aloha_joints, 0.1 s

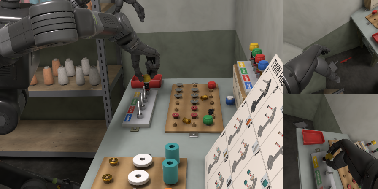R joints 130 52 -121 122 -105 43 -135, 483 -142 82, 3 2 -100, 83 55 3, 23, tips 15 28 125, 24 66 126, 6 66 125, -10 40 66, -21 39 60. L joints 96 61 -55 122 73 -99 55, 468 252 196, 0 0 -100, -100 0 0, 96, tips 15 12 123, 21 -106 124, 4 -106 125, -13 -107 122, -28 -104 102. Torso joints 177. Base. Camera 362 -1309 508, 8 92 -39, 99 -12 -7
[1.674, 1.058, -0.954, 2.138, 1.278, -1.720, 0.954, 1.00, 0.015, 0.012, 0.123, 0.021, -0.106, 0.124, 0.004, -0.106, 0.125, -0.013, -0.107, 0.122, -0.028, -0.104, 0.102, 2.277, 0.908, -2.118, 2.134, -1.828, 0.758, -2.363, 0.24, 0.015, 0.028, 0.125, 0.024, 0.066, 0.126, 0.006, 0.066, 0.125, -0.010, 0.040, 0.066, -0.021, 0.039, 0.060, 0.177, 0.000, 0.000, 0.000]

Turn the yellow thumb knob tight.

[1.670, 1.059, -0.956, 2.139, 1.275, -1.717, 0.954, 1.00, 0.015, 0.012, 0.123, 0.021, -0.106, 0.124, 0.004, -0.106, 0.125, -0.013, -0.107, 0.122, -0.028, -0.104, 0.102, 2.211, 0.836, -2.023, 2.202, -2.052, 1.061, -1.809, 0.07, 0.017, 0.040, 0.121, 0.023, 0.058, 0.123, 0.006, 0.057, 0.122, -0.010, 0.040, 0.063, -0.021, 0.039, 0.058, 0.178, 0.000, 0.000, 0.000]
